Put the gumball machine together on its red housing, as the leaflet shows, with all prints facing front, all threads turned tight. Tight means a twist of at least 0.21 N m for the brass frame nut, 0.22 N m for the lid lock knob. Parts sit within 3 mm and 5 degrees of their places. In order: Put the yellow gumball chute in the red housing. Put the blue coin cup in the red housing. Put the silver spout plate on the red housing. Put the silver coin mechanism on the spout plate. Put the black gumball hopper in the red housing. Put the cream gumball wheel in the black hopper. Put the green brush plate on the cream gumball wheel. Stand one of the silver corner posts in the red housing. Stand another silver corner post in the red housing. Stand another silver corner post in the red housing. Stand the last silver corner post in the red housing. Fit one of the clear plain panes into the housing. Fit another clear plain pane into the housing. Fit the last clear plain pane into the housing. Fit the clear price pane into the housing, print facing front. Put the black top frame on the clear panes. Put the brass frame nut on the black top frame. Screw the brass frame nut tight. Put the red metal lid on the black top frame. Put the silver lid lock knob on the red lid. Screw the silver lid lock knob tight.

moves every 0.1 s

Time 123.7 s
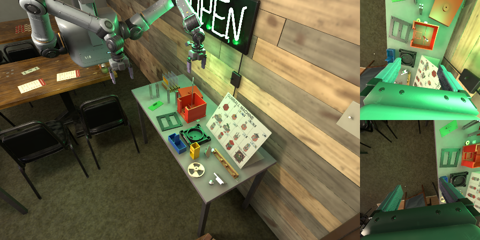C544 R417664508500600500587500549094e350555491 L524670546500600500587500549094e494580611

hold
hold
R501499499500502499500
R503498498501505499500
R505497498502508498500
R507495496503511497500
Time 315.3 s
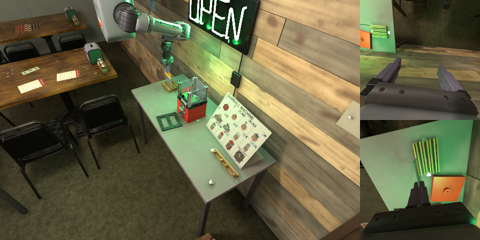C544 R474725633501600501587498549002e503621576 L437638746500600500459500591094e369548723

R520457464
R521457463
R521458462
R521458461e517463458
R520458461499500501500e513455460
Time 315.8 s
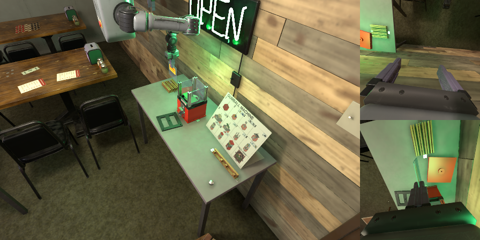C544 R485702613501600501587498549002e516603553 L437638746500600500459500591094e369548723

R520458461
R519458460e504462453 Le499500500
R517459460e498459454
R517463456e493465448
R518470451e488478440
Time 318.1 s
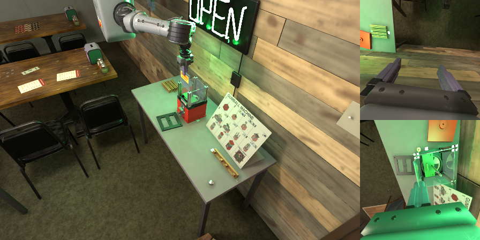C544 R507682552499600500587500549002e498586485 L437638746500600500459500591094e369548723

R500504500
R500504500
R500504500
R500503500
hold
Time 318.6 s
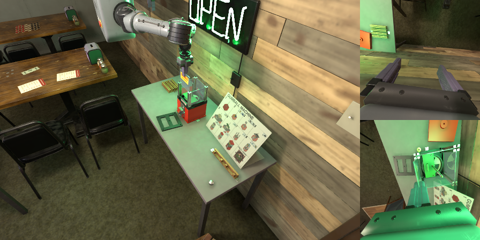C544 R506684552499600500587500549002e499586485 L437638746500600500459500591094e369548723

hold
hold
R500509500
R500519500
R500528500
R500535500
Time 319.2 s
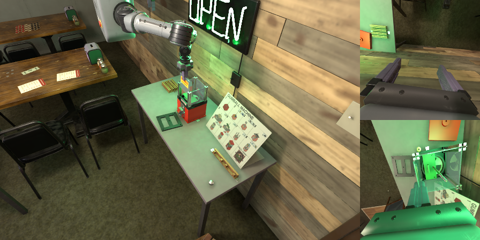C544 R506694552499600500587501549002e500589487 L437638746500600500459500591094e369548723

R500540500
R500539500
R500532500
R500523499
R500515499
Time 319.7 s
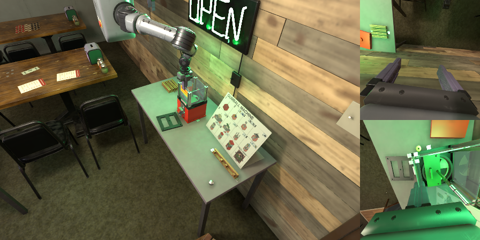C544 R506710552499600500587501549002e503598492 L437638746500600500459500591094e369548723

R500510500
R500505500
hold
hold
R500500500500500500514
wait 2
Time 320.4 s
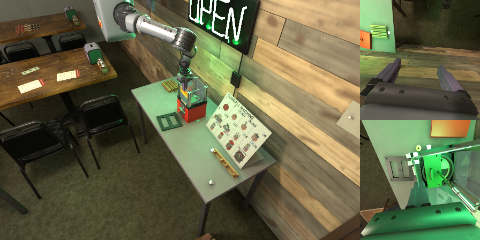C544 R506713552499600500587500549007e504599492 L437638746500600500459500591094e369548723

hold
hold
hold
hold
R500487500
R500475500
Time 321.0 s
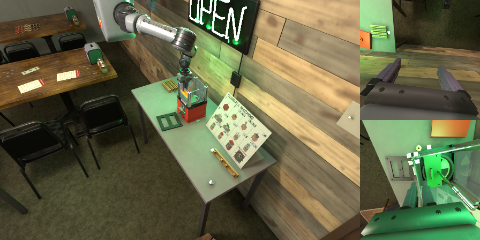C544 R506711552499600500587500549016e503598492 L437638746500600500459500591094e369548723

R499474498
R494480496500501500504
R483489489
R471501480499502500512
R465517477499503500500
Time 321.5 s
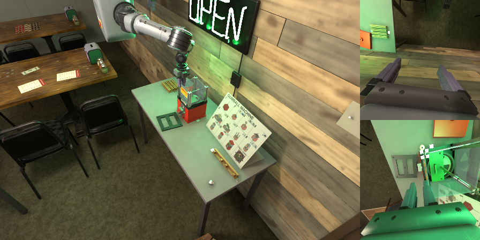C544 R499702547500600500588500547027e498595483 L437638746500600500459500591094e369548723

R466530481500504500510e484519484
R472543487500504500500e492524494
R477553491500504500509e502525508
R480557493500504500500
R480557493501505500500e499532510
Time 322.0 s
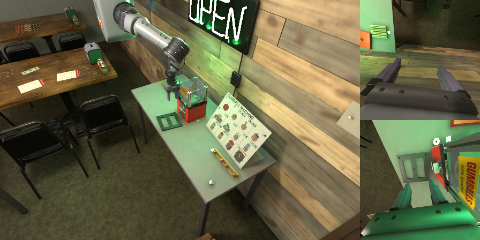C544 R484727540500600499591501541046e496608483 L437638746500600500459500591094e369548723

R482556492501505500500e496534510
R486553492500504500500
R493541496501503499500
R497528498
R499514499
